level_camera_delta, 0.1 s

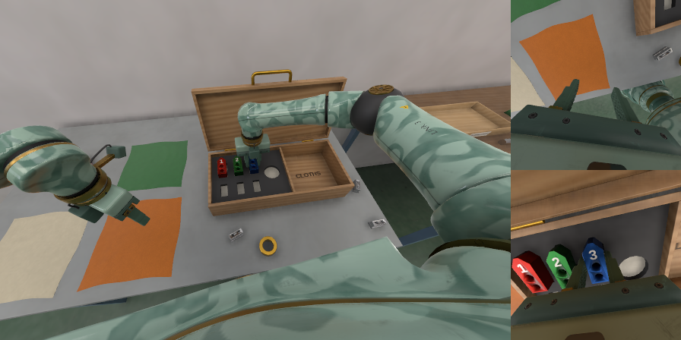R -9 511 400, 0 100 0, 98 0 18, 32. L -294 392 149, 0 100 0, 93 0 -37, 60. Base. Head -14 54. Camera 594, 0 81 58, 100 0 0

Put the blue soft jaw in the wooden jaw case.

R500500499500500500512 L500500500 B500500500
